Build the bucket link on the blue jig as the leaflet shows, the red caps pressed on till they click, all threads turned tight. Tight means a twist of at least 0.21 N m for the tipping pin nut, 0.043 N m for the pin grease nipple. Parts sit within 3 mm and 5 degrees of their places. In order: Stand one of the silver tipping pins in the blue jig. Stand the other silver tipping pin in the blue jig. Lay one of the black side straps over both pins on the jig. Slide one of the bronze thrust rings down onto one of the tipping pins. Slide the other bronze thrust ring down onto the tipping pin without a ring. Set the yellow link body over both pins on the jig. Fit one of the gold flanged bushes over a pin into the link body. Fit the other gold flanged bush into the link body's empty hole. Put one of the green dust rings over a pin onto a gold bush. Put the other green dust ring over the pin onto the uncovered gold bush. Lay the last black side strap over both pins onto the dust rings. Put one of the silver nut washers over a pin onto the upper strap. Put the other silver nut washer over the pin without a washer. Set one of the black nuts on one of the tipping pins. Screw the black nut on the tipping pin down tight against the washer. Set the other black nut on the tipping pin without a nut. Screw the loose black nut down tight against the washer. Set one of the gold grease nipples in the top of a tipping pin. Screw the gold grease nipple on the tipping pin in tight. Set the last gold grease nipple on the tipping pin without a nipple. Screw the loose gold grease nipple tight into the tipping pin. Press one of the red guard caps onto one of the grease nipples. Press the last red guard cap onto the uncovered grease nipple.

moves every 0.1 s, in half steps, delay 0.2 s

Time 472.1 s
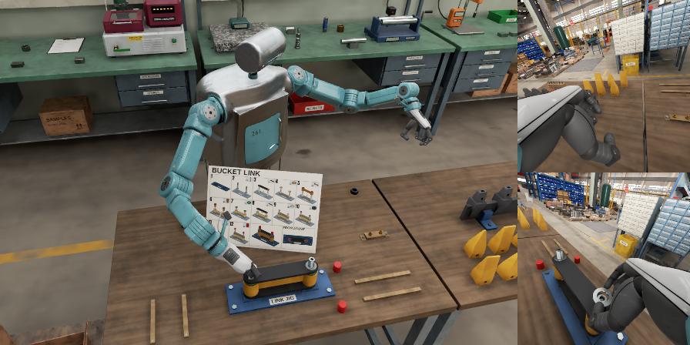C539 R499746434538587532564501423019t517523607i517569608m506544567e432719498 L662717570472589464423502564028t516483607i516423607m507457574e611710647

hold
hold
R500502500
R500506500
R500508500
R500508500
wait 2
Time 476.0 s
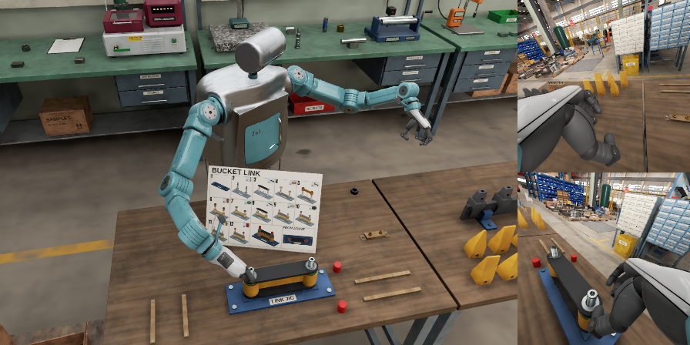C539 R494743429538587532564501423028t516517606i516577607m506544574e432716496 L661717570472589464423502564028t516483607i516423607m507457574e611710647

R490480493
hold
hold
R500500500
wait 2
Rt501498504i499503506
Rt503491512i498512514
Rt500481517i499522516
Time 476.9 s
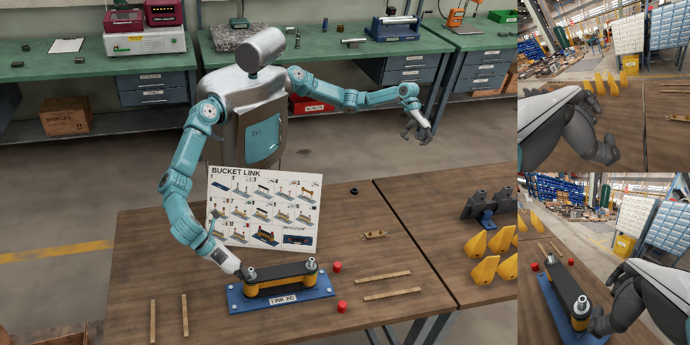C539 R491738427538587532564501423028t516517606i516577608m506544574e432713494 L661717570472589464423502564028t516483607i516423607m507457574e611710647

Rt499476512i501524509
Rt498481505
Rt499489500
hold
Rt499497500
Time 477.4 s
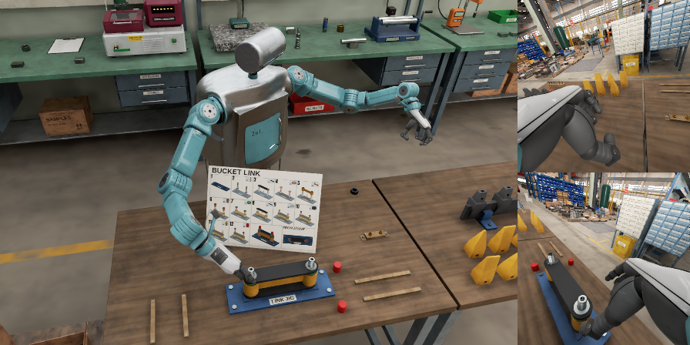C539 R491738427538587532564501423068t516491624i516605624m506544574e432713494 L661717570472589464423502564028t516483607i516423607m507457574e611710647

hold
Rt499506501i499494501
R493500510499498501500t500512502i499487502
R482500525497498503500t500513501i499483501
R464500546494498506500t500512500i500486500
R448502567491496508500t500510500i500488500
